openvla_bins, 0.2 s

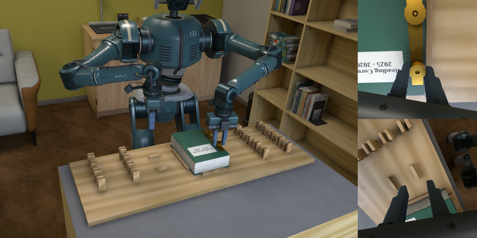R -104 16 1248, -7 88 47, -17 -47 86, 31. L 155 89 1297, -6 88 48, 98 -4 19, 24. Base. Camera 1609, 6 -88 -48

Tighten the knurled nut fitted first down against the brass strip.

128 128 128 128 128 128 73 128 128 128 124 197 166 0 128 128 128
